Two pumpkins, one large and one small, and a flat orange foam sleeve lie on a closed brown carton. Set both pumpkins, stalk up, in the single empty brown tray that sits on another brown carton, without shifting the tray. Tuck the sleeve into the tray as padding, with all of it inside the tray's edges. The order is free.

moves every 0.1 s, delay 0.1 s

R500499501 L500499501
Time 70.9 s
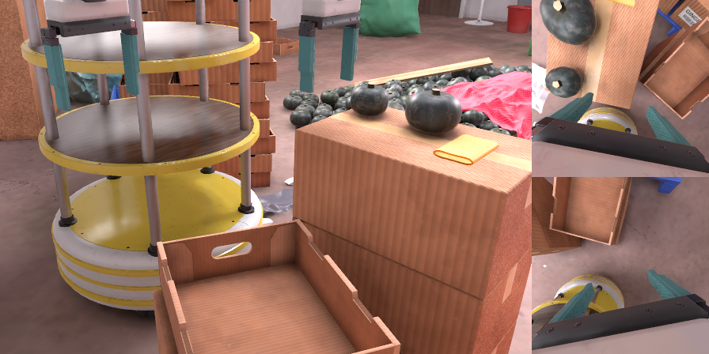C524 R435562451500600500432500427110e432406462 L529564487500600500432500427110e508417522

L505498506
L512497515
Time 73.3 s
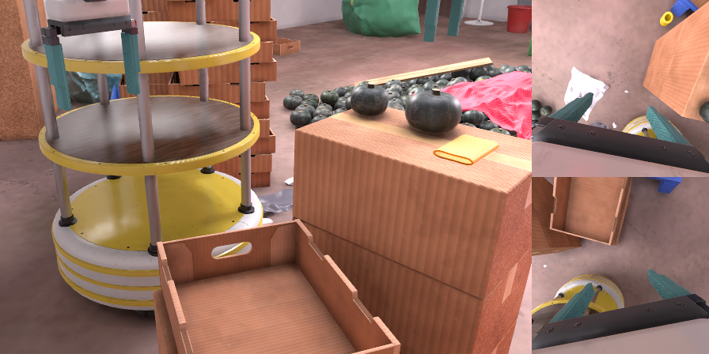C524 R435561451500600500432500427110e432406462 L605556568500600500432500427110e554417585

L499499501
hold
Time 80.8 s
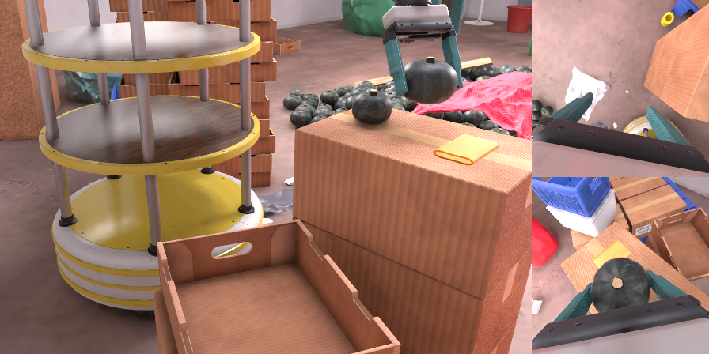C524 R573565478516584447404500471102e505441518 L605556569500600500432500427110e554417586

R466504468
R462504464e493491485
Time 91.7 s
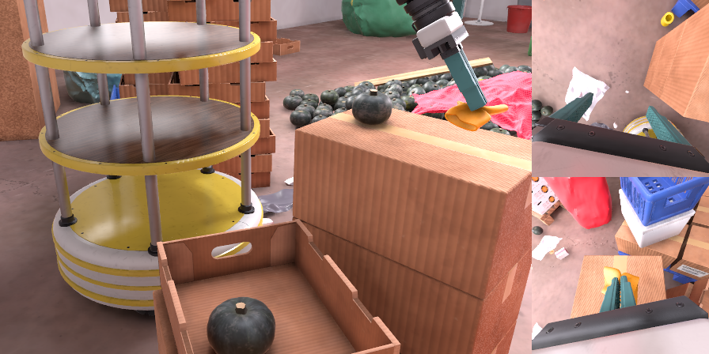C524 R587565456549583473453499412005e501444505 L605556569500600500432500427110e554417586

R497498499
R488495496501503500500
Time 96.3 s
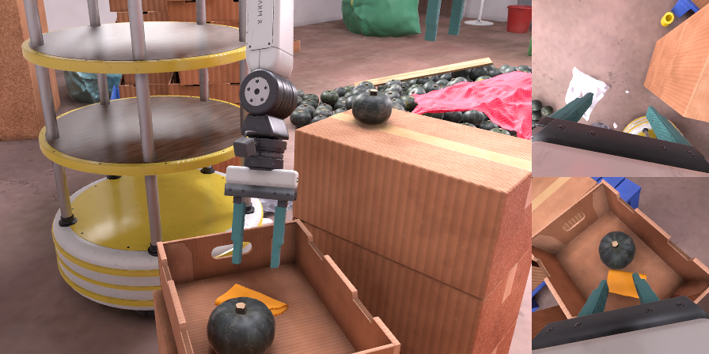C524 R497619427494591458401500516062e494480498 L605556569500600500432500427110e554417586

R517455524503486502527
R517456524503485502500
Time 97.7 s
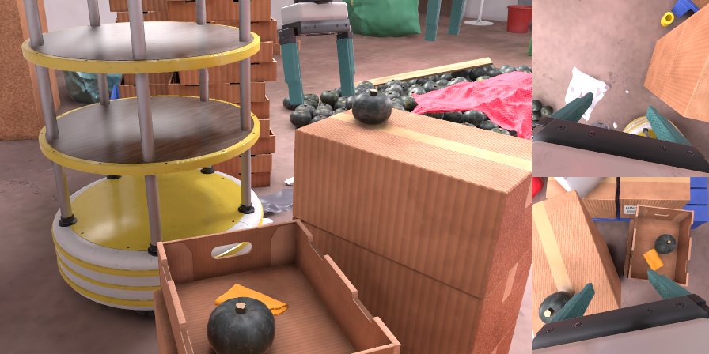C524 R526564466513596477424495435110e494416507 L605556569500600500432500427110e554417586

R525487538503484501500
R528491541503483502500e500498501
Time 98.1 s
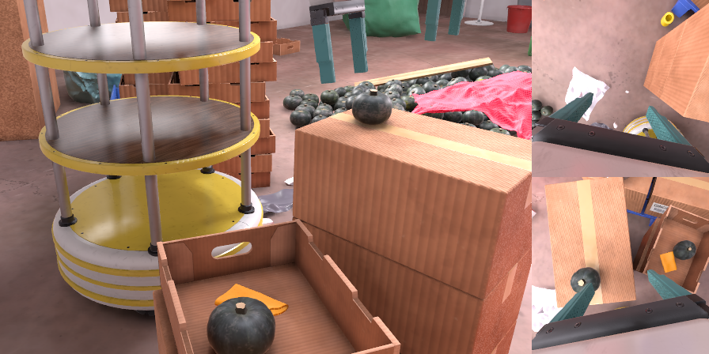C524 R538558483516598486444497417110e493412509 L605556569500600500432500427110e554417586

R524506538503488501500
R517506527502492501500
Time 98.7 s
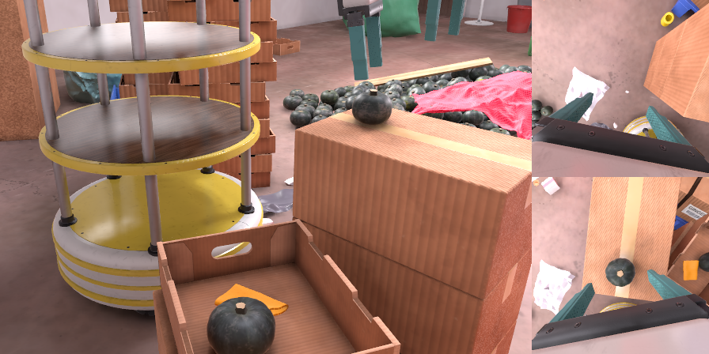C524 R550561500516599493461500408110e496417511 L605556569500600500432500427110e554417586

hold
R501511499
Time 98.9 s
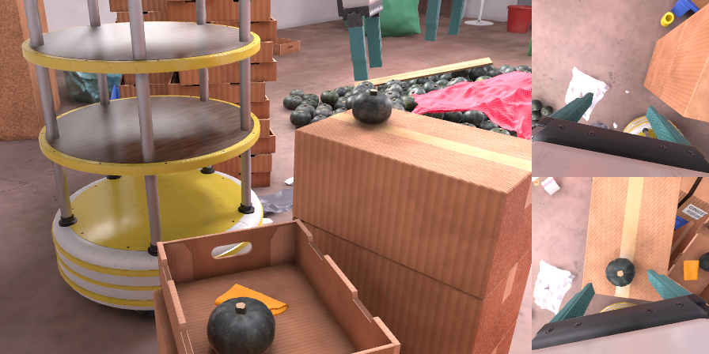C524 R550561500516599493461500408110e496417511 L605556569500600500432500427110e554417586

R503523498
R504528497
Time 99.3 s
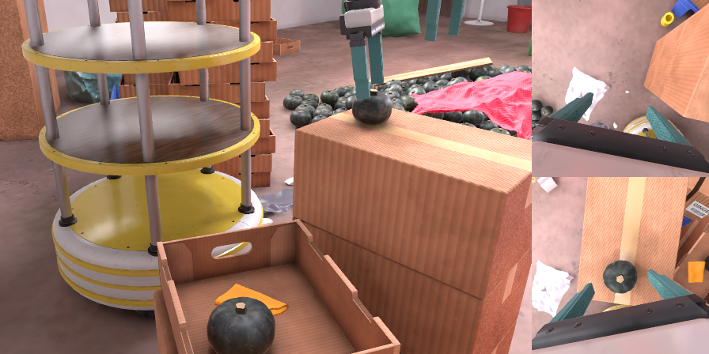C524 R552571499516599493461500408110e499425510 L605556569500600500432500427110e554417586

R502522499
R502519499
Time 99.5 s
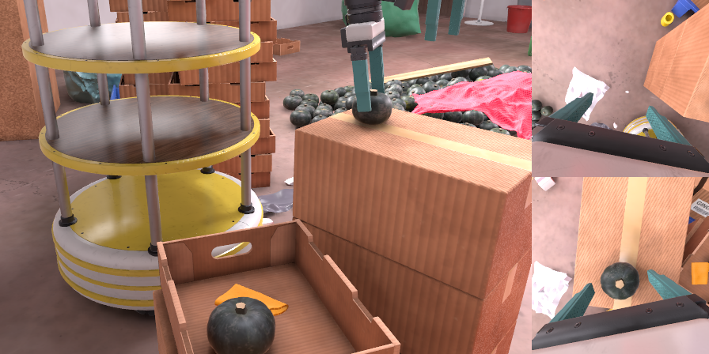C524 R552577498516599493461500408110e500430510 L605556569500600500432500427110e554417586

R502515499
R500508500
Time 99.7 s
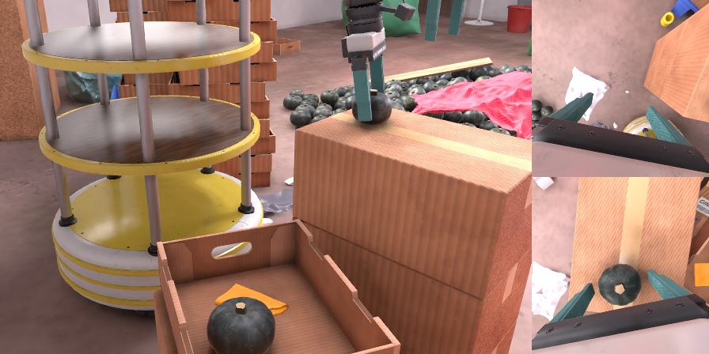C524 R553581498516599493461500408110e501435510 L605556569500600500432500427110e554417586

hold
R499499500
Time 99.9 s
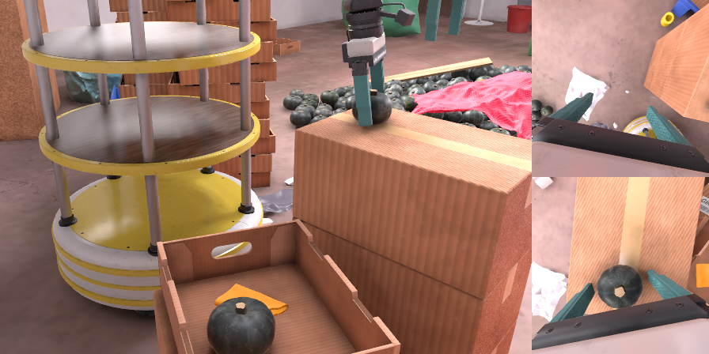C524 R553582498516599493461500408110e502437510 L605556569500600500432500427110e554417586

R499499500500500500460
R499499500500500500460
R499499500500500500460
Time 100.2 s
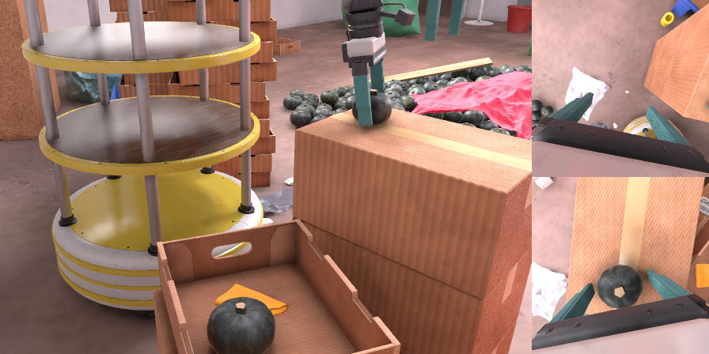C524 R553582498516599493461500408110e502437510 L605556569500600500432500427110e554417586

hold
R499499500500500500460
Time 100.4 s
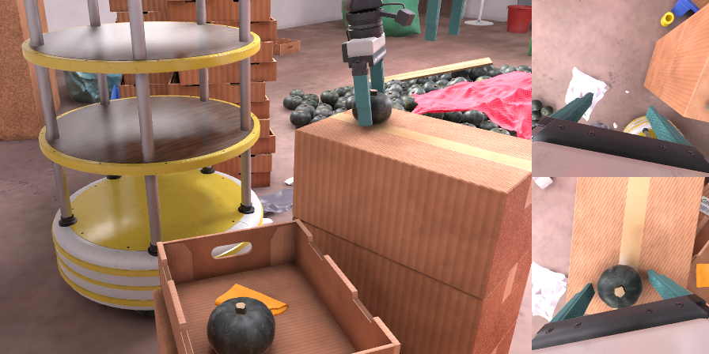C524 R553582498516599493461500408107e502437510 L605556569500600500432500427110e554417586

R499499500500500500460
R499499500500500500490
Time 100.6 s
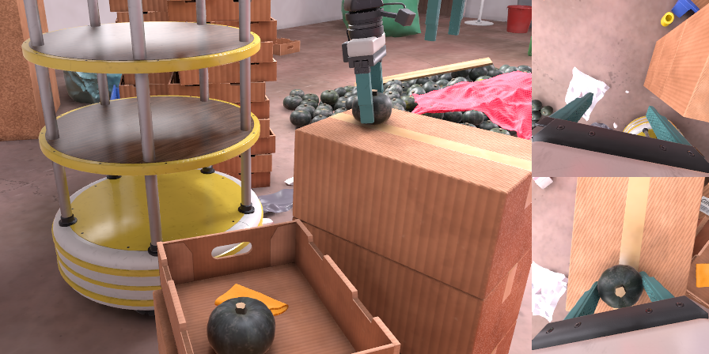C524 R553582498516599493461500408079e502437510 L605556569500600500432500427110e554417586

R499499500500500499490
R499498500500500499490
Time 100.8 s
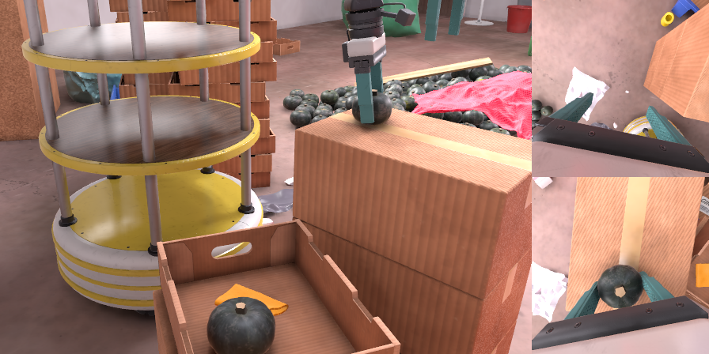C524 R553582498516599493461500408079e502437510 L605556569500600500432500427110e554417586

R498488500
R498477498
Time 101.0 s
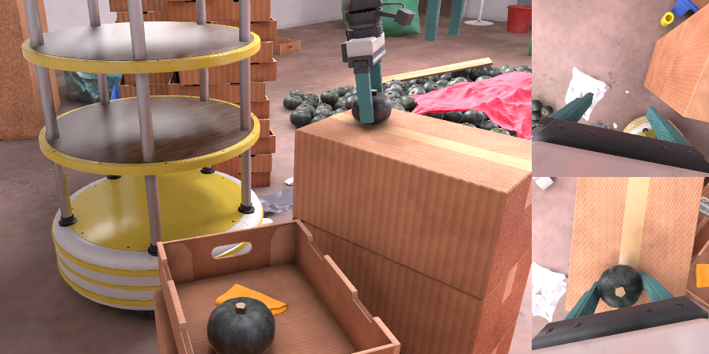C524 R553582498516598493461500408079e502437510 L605556569500600500432500427110e554417586

R494469493
R490467489
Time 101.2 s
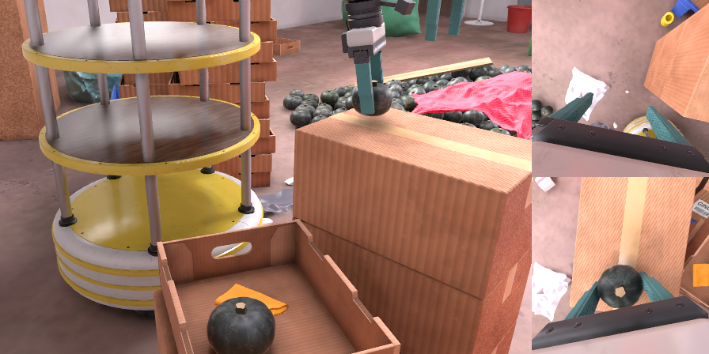C524 R553576497516598493461500408079e501432510 L605556569500600500432500427110e554417586

R490473490
R493482493
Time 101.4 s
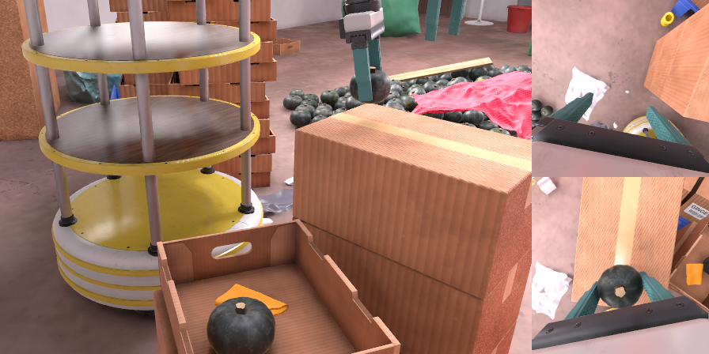C524 R551569495517598493461500408079e498426508 L605556569500600500432500427110e554417586

R496491496
R498496499
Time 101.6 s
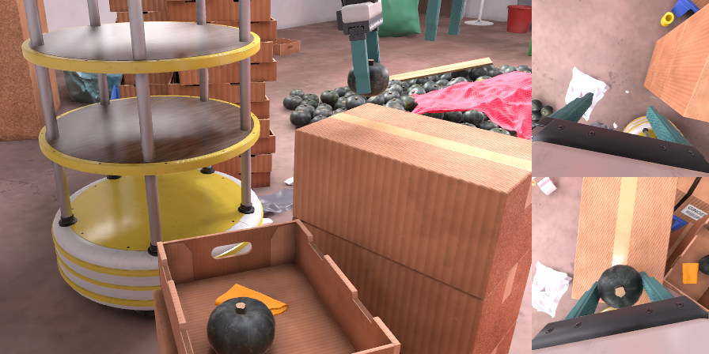C524 R549566494516598493461500408079e496422507 L605556569500600500432500427110e554417586

hold
hold
R491499490
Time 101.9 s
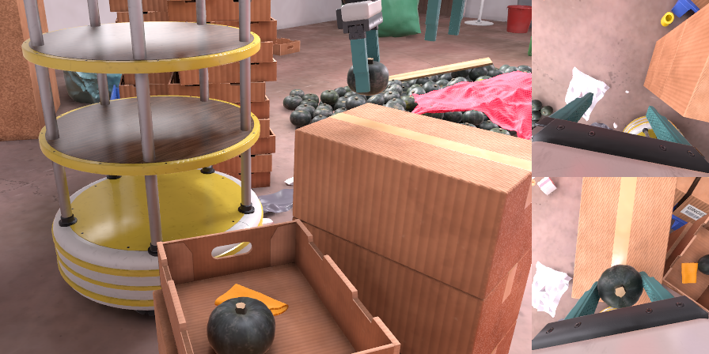C524 R549566494516598493461500408079e496421506 L605556569500600500432500427110e554417586

R482499479500501500500
R473500469500502500500
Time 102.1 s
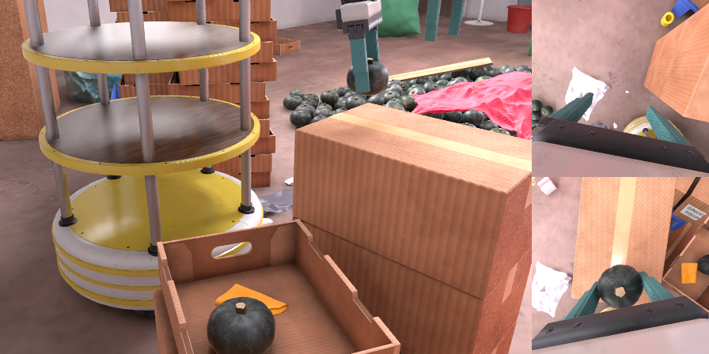C524 R548566492516598493461500408079e495421505 L605556569500600500432500427110e554417586

R468502464500503500500
R465505461500504500500
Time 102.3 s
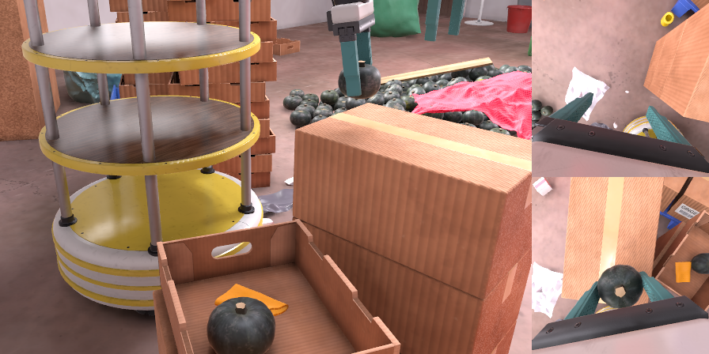C524 R542566485516598493459500409079e492420501 L605556569500600500432500427110e554417586

R464508460500505500500
R465513461500506500500
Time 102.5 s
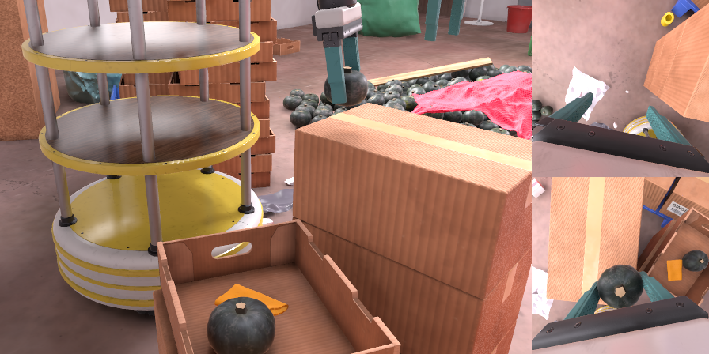C524 R535567477516598492457500410079e489420495 L605556569500600500432500427110e554417586

R467518462500506500500
R469525464499506500500
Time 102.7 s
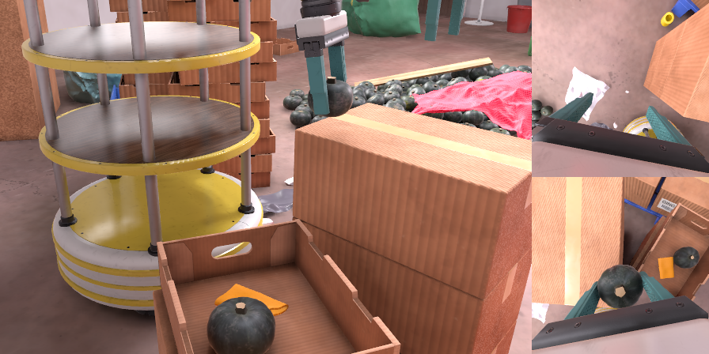C524 R527570468515598492453500412079e485422488 L605556569500600500432500427110e554417586

R471530467499507500500
R474536472500507500500
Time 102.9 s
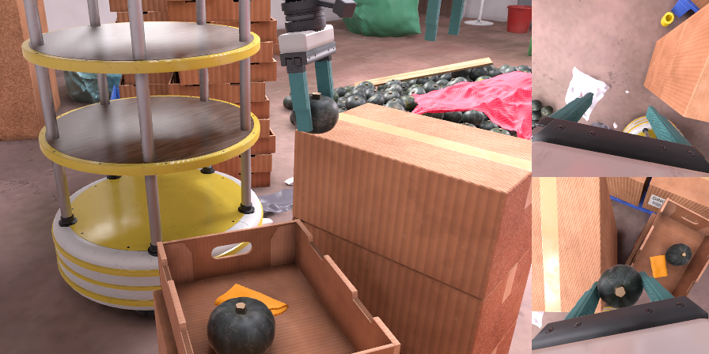C524 R521576460515598491449500414079e482427483 L605556569500600500432500427110e554417586

R478541476500507500500
R482545480500506499500
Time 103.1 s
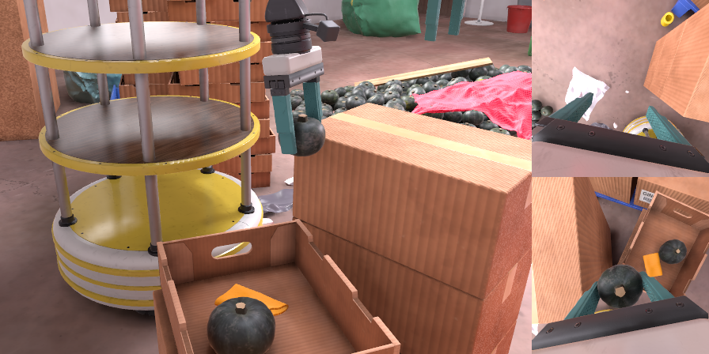C524 R515584454514599490444500417079e480434478 L605556569500600500432500427110e554417586

R485547484499505499500
R486549486499505500500
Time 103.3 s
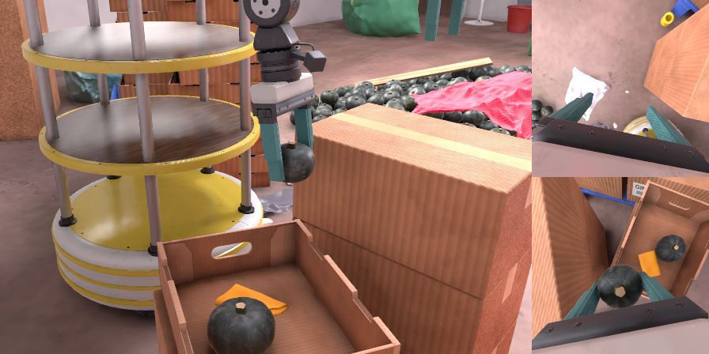C524 R511594450514599490440500420079e478443474 L605556569500600500432500427110e554417586

R488549487499505500500
R490549488500504499500
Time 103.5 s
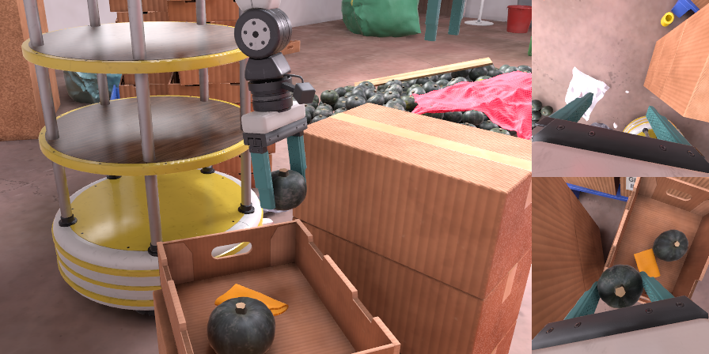C524 R508605446513599489437500422079e477454472 L605556569500600500432500427110e554417586

R491550490500503499500
R493548493
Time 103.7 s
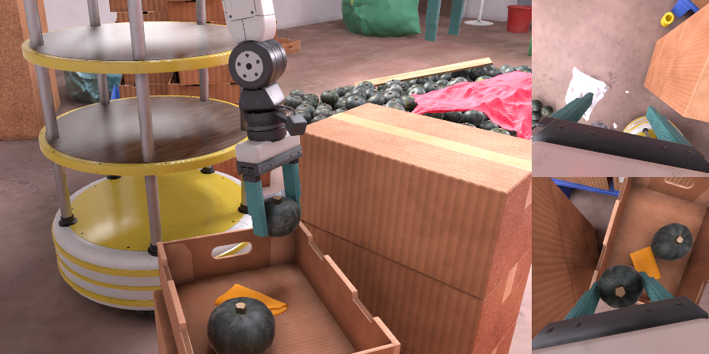C524 R506616444513599489435500424079e474466471 L605556569500600500432500427110e554417586

R497543497
R499532499
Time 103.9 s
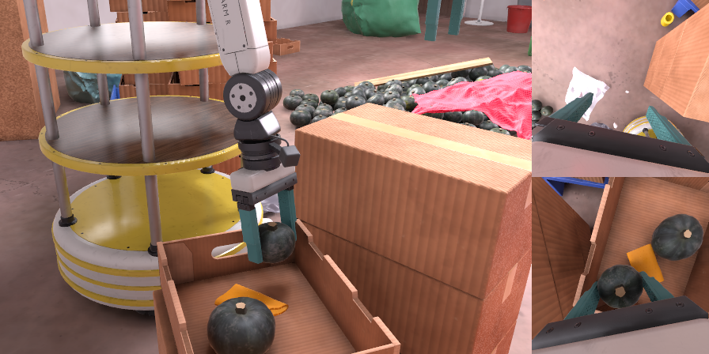C524 R504627442513599489434500425079e470478470 L605556569500600500432500427110e554417586

R500523500
R500516500
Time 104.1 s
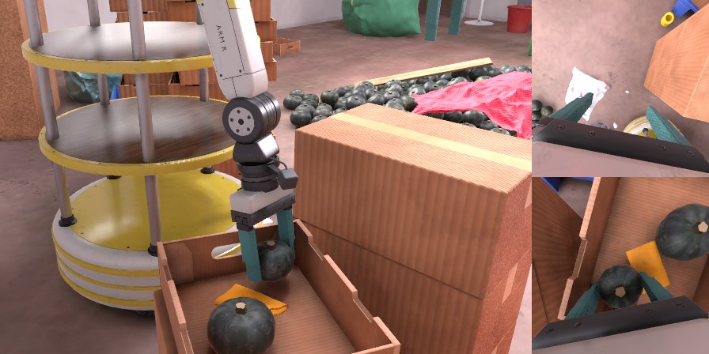C524 R504635442513599489434500425079e468487472 L605556569500600500432500427110e554417586

R500513501500500500520
R500507500
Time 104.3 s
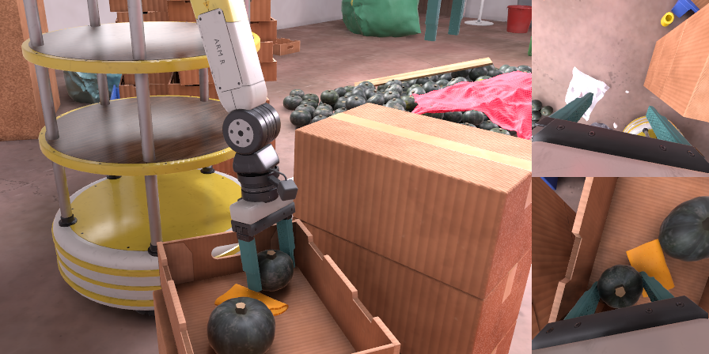C524 R504639441513599489434500425079e466492473 L605556569500600500432500427110e554417586

hold
hold
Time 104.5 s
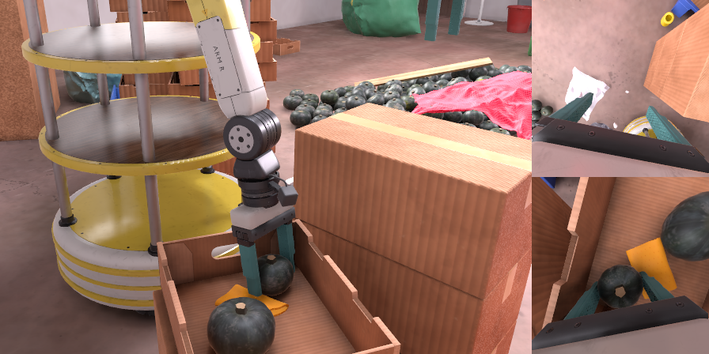C524 R504641441513599489434500425080e465495474 L605556569500600500432500427110e554417586

hold
hold
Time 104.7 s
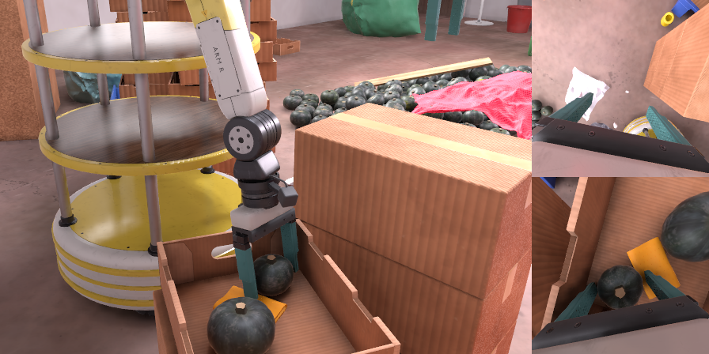C524 R504641441513599489434500425099e465495474 L605556569500600500432500427110e554417586

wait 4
R500499502
hold
